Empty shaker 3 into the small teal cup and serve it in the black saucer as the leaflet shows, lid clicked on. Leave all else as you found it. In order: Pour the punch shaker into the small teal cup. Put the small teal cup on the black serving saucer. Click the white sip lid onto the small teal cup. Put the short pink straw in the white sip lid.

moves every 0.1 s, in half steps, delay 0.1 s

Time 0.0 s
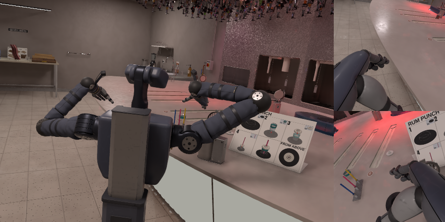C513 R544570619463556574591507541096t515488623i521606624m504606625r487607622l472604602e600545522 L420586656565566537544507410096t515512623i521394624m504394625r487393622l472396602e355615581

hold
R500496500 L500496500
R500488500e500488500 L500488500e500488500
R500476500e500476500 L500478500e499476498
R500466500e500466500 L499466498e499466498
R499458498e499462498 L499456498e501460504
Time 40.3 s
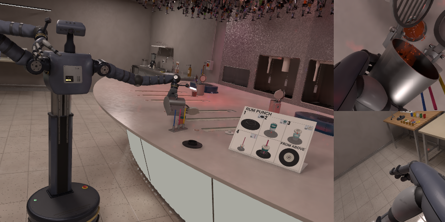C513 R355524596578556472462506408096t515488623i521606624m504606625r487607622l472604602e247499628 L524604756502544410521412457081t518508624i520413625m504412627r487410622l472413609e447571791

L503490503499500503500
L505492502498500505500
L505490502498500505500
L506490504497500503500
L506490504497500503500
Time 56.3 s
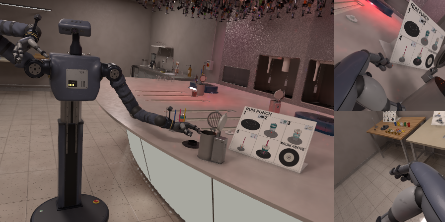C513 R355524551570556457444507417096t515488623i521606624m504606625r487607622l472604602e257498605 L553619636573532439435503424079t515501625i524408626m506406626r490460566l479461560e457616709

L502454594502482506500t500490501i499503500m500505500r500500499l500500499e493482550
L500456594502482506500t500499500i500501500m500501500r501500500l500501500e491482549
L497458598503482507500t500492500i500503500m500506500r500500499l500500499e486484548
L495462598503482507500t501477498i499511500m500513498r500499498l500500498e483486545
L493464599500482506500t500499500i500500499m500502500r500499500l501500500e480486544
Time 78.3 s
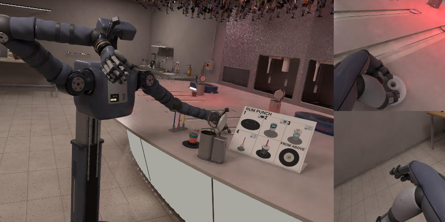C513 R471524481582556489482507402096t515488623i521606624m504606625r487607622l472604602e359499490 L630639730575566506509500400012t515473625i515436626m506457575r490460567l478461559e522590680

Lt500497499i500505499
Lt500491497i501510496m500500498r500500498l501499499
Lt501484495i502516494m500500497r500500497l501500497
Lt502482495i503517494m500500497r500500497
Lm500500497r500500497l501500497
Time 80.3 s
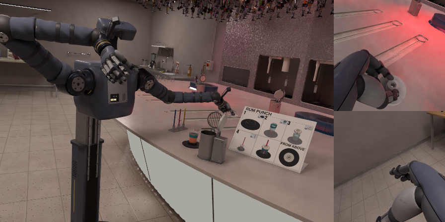C513 R471524481582556489482507402096t515488623i521606624m504606625r487607622l472604602e359499490 L627599711575566496495500400009t515471624i516439626m507455563r490457556l478458551e510581695

L496466472498506501500
L499486487
hold
hold
hold
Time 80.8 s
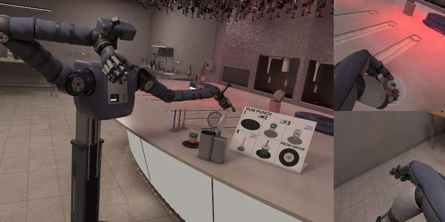C513 R471524481582556489482506402096t515488623i521606624m504606625r487607622l472604602e359499490 L626593706574566494492500400009t515471624i516439626m507454563r490457556l478458551e510579696

B498500500
B491500500
B481500500
B470500499
Lt503483495 B460500498
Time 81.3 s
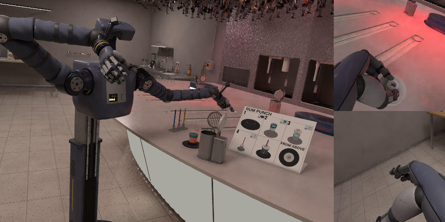C513 R468524484582556489482507402096t515488623i521606624m504606625r487607622l472604602e356499493 L622594709574567494492500400009t515471624i516439626m507454563r490457556l478458551e507579698

B452500498
B445500499
L498498501 B440500499
B435500499
B433500499
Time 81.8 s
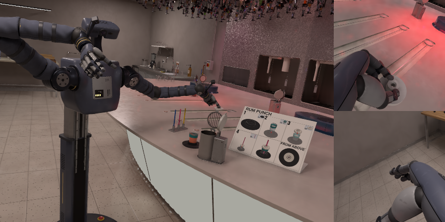C513 R444524502582556489482507402096t515488623i521606624m504606625r487607622l472604602e335499510 L600593727574566494492500400009t516471624i516439626m507454563r490457556l478458551e487579715

B431500499
B432500499
B434500499
B439500499
B444500499
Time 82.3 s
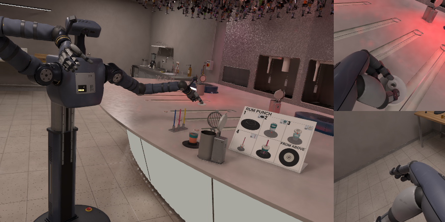C513 R415524526582556488482506402096t515488623i521606624m504606625r487607622l472604602e307499533 L572593750575566493491500400009t516471624i516439626m507454563r490457556l478458551e459579738

B451500500
B458500500
B468500500
B478500500
B488500500
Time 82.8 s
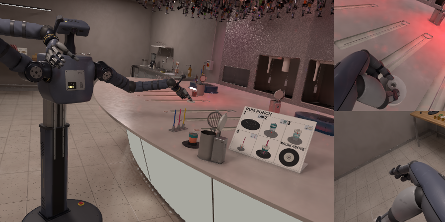C513 R397523541582556488482506402096t515488623i521606624m504606625r487607622l472604602e287499549 L554593764575566493491499400009t516471624i516439626m507454563r490457556l478458551e440579753

hold
hold
hold
hold
hold
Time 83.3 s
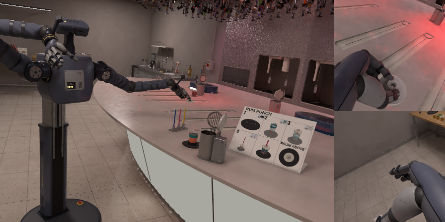C513 R397524541582556488482507402096t515488623i521606624m504606625r487607622l472604602e285499551 L554593764574566493491500400009t516471624i516439626m507454563r490457556l478458551e438579755

hold
hold
hold
hold
hold
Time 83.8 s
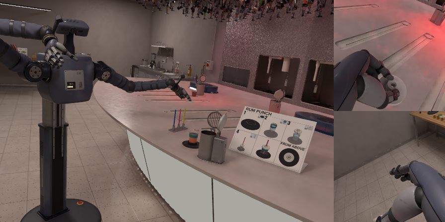C513 R397524541582556488482507402096t515488623i521606624m504606625r487607622l472604602e285499551 L554593765574566493491500400009t516471624i516439626m507454563r490457556l478458551e438579755

L498500477500504500500
L498502449500510500500
L498504422500516500500
L499504402500518500500e506498498
L499502391500518500500e512490498
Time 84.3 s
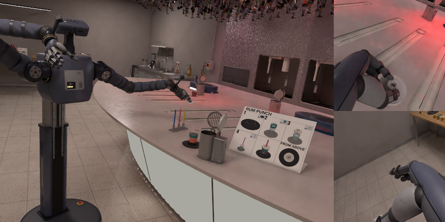C513 R397524541582556488482507402096t515488623i521606624m504606625r487607622l472604602e285499551 L553594752574566487483500401009t516471624i516439626m507454563r490457556l478458551e438580755

L498500389500520500500e516486496
L499500391500520500500e521486492
L500502393498518501500e526480490
L501502390498518501500e532474488
L501504390500520500500e535468486
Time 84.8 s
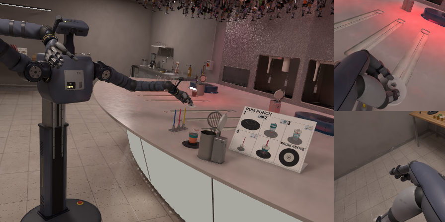C513 R397524541582556488482506402096t515488623i521606624m504606625r487607622l472604602e285499551 L554594722571566475467500406009t516471624i516439626m507454563r490457556l478458551e443576753

L501506390500518500500
L500506393498518501500
L500508395498518501500
L500512393500518500500
L501516390499518498500
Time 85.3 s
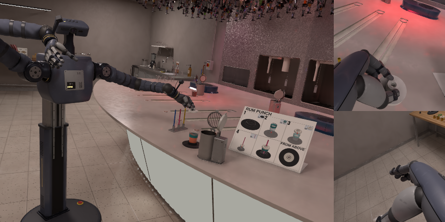C513 R397524541582556488482506402096t515488623i521606624m504606625r487607622l472604602e285499551 L554596693566566464452500412009t516471624i516439626m507454563r490457556l478458551e453572746

L501520390499520498500
L498526394500520500500
L497532398500518500500
L497546403497518499500e510538443
L497556413497518499500
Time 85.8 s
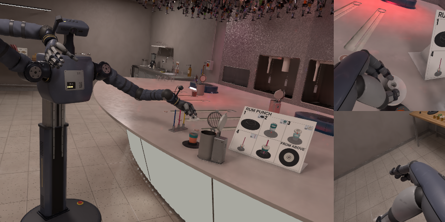C513 R397524541582556488482506402096t515488623i521606624m504606625r487607622l472604602e285499551 L554603664559566453438500422009t516471624i516439626m507454563r490457556l478458551e459587729

L496554435499516498500
L497544458500512500500
L497526480500506500500
hold
hold
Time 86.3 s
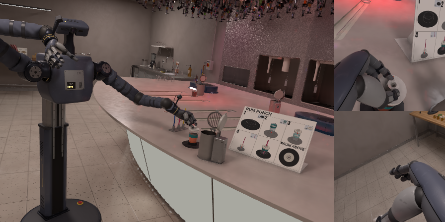C513 R397524541582556488482507402096t515488623i521606624m504606625r487607622l472604602e285499551 L553614650554566447430500429009t516471624i516439626m507454563r490457556l478458551e459594720

hold
L501510502498502501500
L501522502499502503500
L501524502499500503500
L500520500
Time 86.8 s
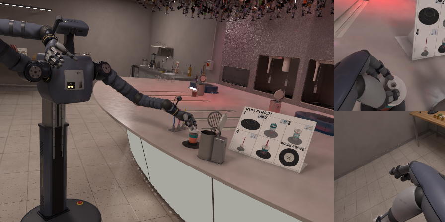C513 R397524541582556488482507402096t515488623i521606624m504606625r487607622l472604602e285499551 L553617651553566446429499429009t516471624i516439626m507454563r490457556l478458551e459594720

L500518500
L500516500
L498516501
L498518501
L500518500
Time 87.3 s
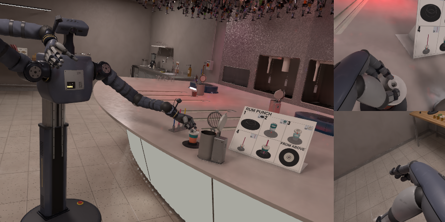C513 R396524541582556488482507402096t515488623i521606624m504606625r487607622l472604602e285499551 L553620651553565446429499429009t517471624i516439626m507454563r490457556l478458551e458596720

hold
hold
L499506498
L499496498e505492502
L500488500
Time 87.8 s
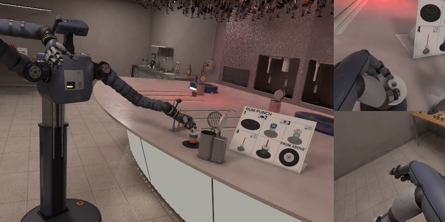C513 R396524541582556488482507402096t515488623i521606624m504606625r487607622l472604602e285499551 L553620651553565446429499429009t517471624i516439626m507454563r490457556l478458551e458596720

L500482500
L500484500
L498492501
hold
hold
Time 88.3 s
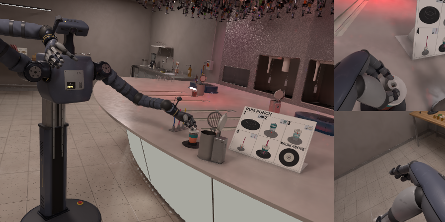C513 R397524541582556488482507402096t515488623i521606624m504606625r487607622l472604602e285499551 L553617651553566446429499429009t516471624i516439626m507454563r490457556l478458551e459594720

hold
Lt501483495
L500492500
L500480500
L500476500
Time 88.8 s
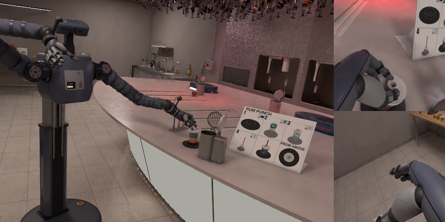C513 R397524541582556488482507402096t515488623i521606624m504606625r487607622l472604602e285499551 L553617651553566446429498429009t516471624i516439626m507454563r490457556l478458551e459594720

hold
L500496500
hold
hold
L500512500
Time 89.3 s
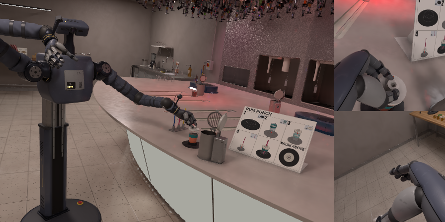C513 R397524541582556488482507402096t515488623i521606624m504606625r487607622l472604602e285499551 L553614651552566446429498429009t516471624i516439626m507454563r490457556l478458551e459593721

L499524498
L499526498
L500522500
L500520500
L498520501
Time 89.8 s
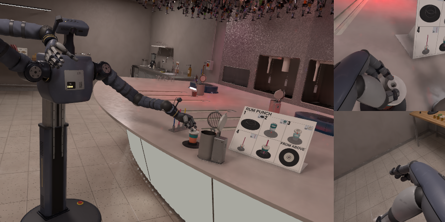C513 R397524541582556488482507402096t515488623i521606624m504606625r487607622l472604602e285499551 L553620651552566446429498429009t516471624i516438626m507454563r490457556l478458551e458595720

L498518501
L498524501
hold
hold
L499520498
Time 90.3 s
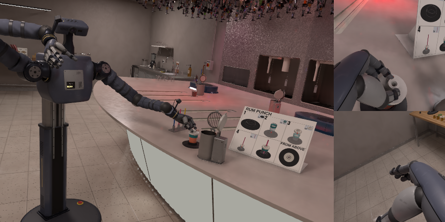C513 R396524541582556488482507402096t515488623i521606624m504606625r487607622l472604602e285499551 L553621651554565446429499429009t517470624i516438626m507454563r490457556l478458551e457596720

Lt498483495e502498499
hold
hold
L499512498
L499504498
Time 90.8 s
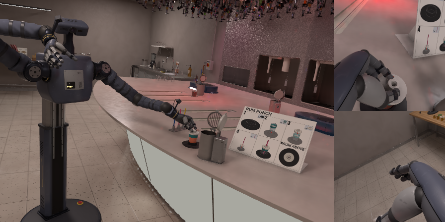C513 R396524541582556488482507402096t515488623i521606624m504606625r487607622l472604602e285499551 L553621651554565446429499429009t517470624i516438626m507454563r490457556l478458551e458596720

L500498500
L500492500
L500486500
L500480500
Lt504483495i503518494
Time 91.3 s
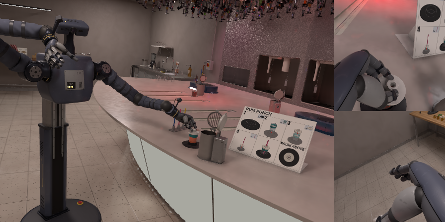C513 R397524541582556488482507402096t515488623i521606624m504606625r487607622l472604602e285499551 L553619650552566446429498429009t514470624i516438626m507454563r490457556l478458551e458595720

hold
hold
hold
hold
L498506501
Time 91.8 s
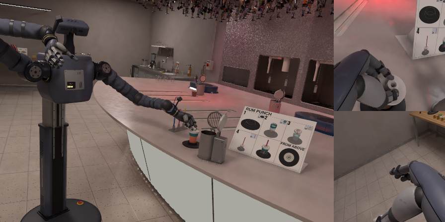C513 R397524541582556488482507402096t515488623i521606624m504606625r487607622l472604602e285499551 L553618651553566446429498429009t515470624i516438626m507455563r490457556l478458551e459595720

L498514501
L500512500
L500504500
hold
hold
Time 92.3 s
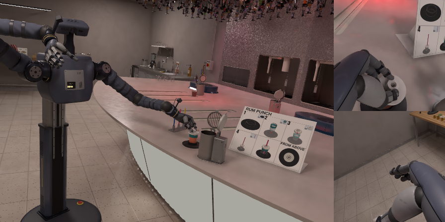C513 R397524541582556488482507402096t515488623i521606624m504606625r487607622l472604602e285499551 L553620651552566446429498429009t515470624i516438626m507455563r490457556l478458551e458595720

hold
Lt503488497i501512496
Lt501497499i500504499
Lt500501500i500499500
Lt499502500i500498500
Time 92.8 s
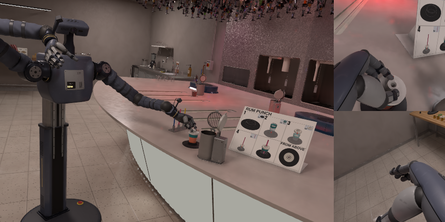C513 R397524541582556488482507402096t515488623i521606624m504606625r487607622l472604602e285499551 L553620651553566446429498429010t515471624i516438626m507455563r490457556l478458551e458595720

Lt500503500i500497500
Lt500504500i500495500m500500501r500500501
Lt501507500i500491499m500499503r500501502l500500503
Lt500504500i499493499m500502507r500502506l500501504
Lm500502507r500501503l501502506
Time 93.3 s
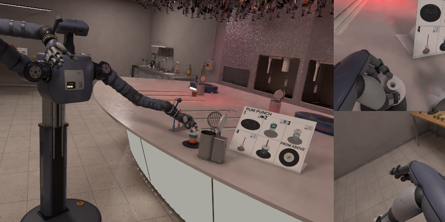C513 R397524541582556488482507402096t515488623i521606624m504606625r487607622l472604602e285499551 L553620651553566446429498429021t515478624i516430626m507454565r490457557l478459553e458595720

Lm500502507r500502506
Lm500500505r500501505l500500502
Ll500500502
hold
Lr500500501l501501502
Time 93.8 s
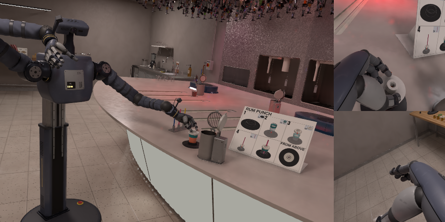C513 R397524541582556488482507402096t515488623i521606624m504606625r487607622l472604602e285499551 L553620651553566446429498429022t515479624i515427625m507456574r490459565l478460558e458595720

hold
L498496501
L492482507
L485466516
L478450526e502472538
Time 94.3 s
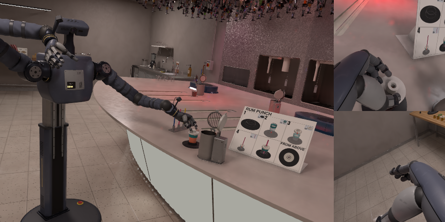C513 R397524541582556488482507402096t515488623i521606624m504606625r487607622l472604602e285499551 L552617652553566446429499429022t515479624i515427625m507456574r490460566l479461560e458595721

L472442534e500464549
L466440552500498500500e494454562
L464442567501498502500e486440576
L464452580501498502500e479420585
L466462584503498501500e475400587
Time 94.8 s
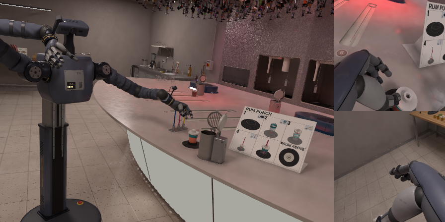C513 R397524541582556488482507402096t515488623i521606624m504606625r487607622l472604602e285499551 L544602665553566447430498428022t515479624i515427625m507456574r490460566l479461560e456584736

L472474566503498501500e482390569
L480484544e487412544
L486490531501500502500e481462529
L488492530
L488492537501498502500
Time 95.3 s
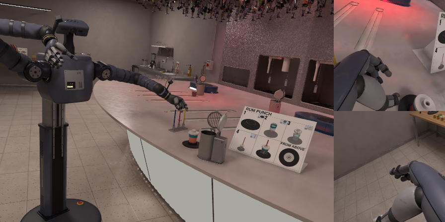C513 R397524541582556489482507402096t515488623i521606624m504606625r487607622l472604602e285499551 L537597679553567448431499428022t515479624i515427625m507456574r490460566l479461560e450563752

L482488558
L474486583503498501500
L470488599503496501500
L471490603503496501500
L473496602503496501500e418536521
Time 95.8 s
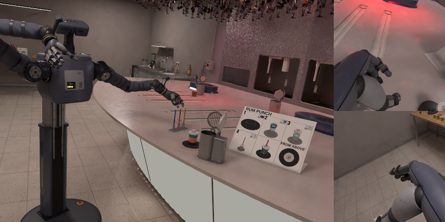C513 R397524541582556488482507402096t515488623i521606624m504606625r487607622l472604602e285499551 L531594699553568450433499426022t515479624i515427625m507456574r490460566l479461560e434579757

L475500602e422524519
L481510601503496501500e428520515
L487520599503496501500e439516508
L497528581503496501500e457508506
L506532555503496501500
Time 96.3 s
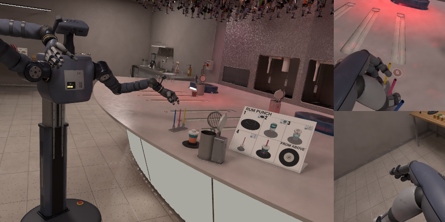C513 R397524541582556488482507402096t515488623i521606624m504606625r487607622l472604602e285499551 L525596726554570453435499424022t515479624i515427625m507456574r490460566l479461560e413587761

L508524527
L505512509
hold
hold
hold
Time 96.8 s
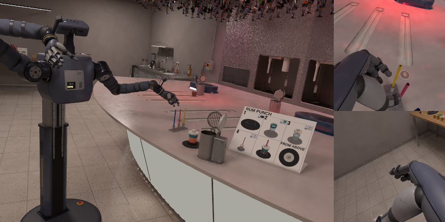C513 R397524541582556488482507402096t515488623i521606624m504606625r487607622l472604602e285499551 L526601732554571455436500423022t515479624i515427625m507456574r490460566l479461560e410587762

hold
L510510492t500495500i500504500
L517520483
L522524479i500504500
L523524481t500497500i500504500
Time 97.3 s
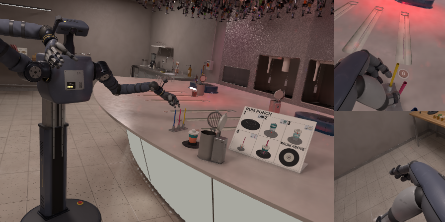C513 R397524541582556488482507402096t515488623i521606624m504606625r487607622l472604602e285499551 L529603729554571455436500423016t515474624i515430625m507456574r490460566l479461560e412588761

L520524484t501500500i500501500
L516522485t501490498i501510498m500500499r500500499l500500499
L515520488t500499500i500502500m499500500r500500501l501500500e516498496
L513516489t500489497i501511497m500500499r500500499l500500499
L508510493t499503501i499497501m500500501r500500501l500500501
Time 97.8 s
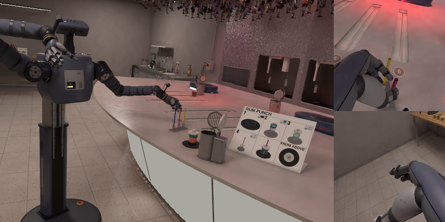C513 R397524541582556488482507402096t515488623i521606624m504606625r487607622l472604602e285499551 L534609725554571455436500423007t516469624i516437625m506456573r490460566l479461559e417589759

Lm500500501
hold
hold
Lt500496500i500503500
Lt500495500i500504500
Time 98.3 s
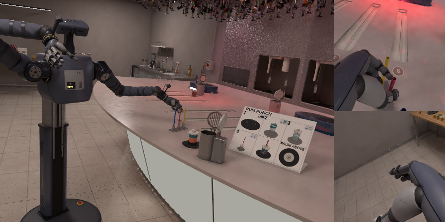C513 R397524541582556488482507402096t515488623i521606624m504606625r487607622l472604602e285499551 L534610725554571455436500423010t515471624i515435625m506456574r490460567l479461560e419589759

Lt500495500i500504500
Lt500495500i500505500
Lt500496500i500505500
Lt500496500i500505500
Lt500496500i500505500
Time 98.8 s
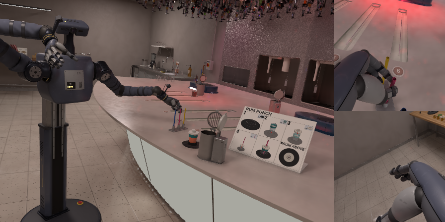C513 R397524541582556488482507402096t515488623i521606624m504606625r487607622l472604602e285499551 L534610725554571455436500423000t515464624i516442626m506456574r490460567l479461560e419589759

Lt500498499i500502499r500500499
Lt501494498i501506498m500500498r500500497l500500498
Lm500500497l501500497
Lt501493498i501506498m500500497r500500497
Li501506498m500500497r500500497l501500497
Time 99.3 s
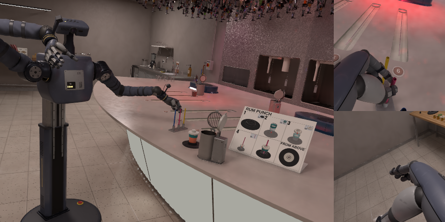C513 R397524541582556488482507402096t515488623i521606624m504606625r487607622l472604602e285499551 L534610725554571455436500423000t515463624i516443626m506456572r490460564l479461558e419589759

Lm500500497r500500497
Lm500500497r500500497l500500498
hold
L500496500m500500497r500499498l500499499
L500480500
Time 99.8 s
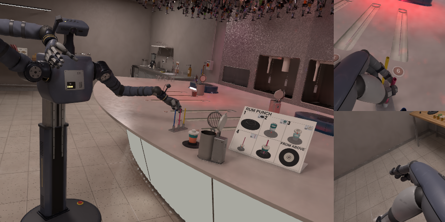C513 R397524541582556488482507402096t515488623i521606624m504606625r487607622l472604602e285499551 L534610725554571455436500423000t515462624i516444625m506456568r490460560l479461555e419589759

L499458496
L495444482
L493442460e523480504
L487464428500502500500e532482499
L484490403e539486491
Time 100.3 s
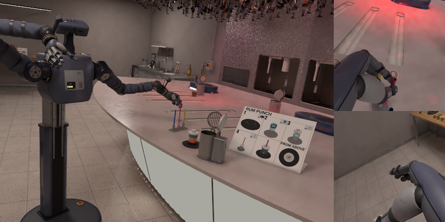C513 R397524541582556488482506402096t515488623i521606624m504606625r487607622l472604602e285499551 L533598719554571455436500423000t515462624i516444625m506456566r490459559l479460554e422586759

L488498391500502500500e554482486
L496494388500504500500e570468482
L506488388
L515482394500504500500
L519480422
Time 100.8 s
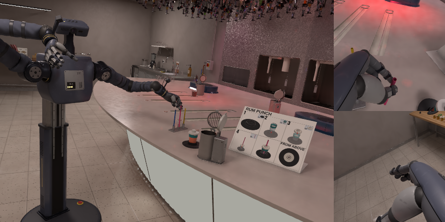C513 R397524541582556488482506402096t515488623i521606624m504606625r487607622l472604602e285499551 L533596689553571454434500425000t515462624i516444625m506456566r490459559l479460554e438578755

L517484450e553428482
L514488465e539444483
L516486468e530482478
L517486466e525528469
L527482453e526576445
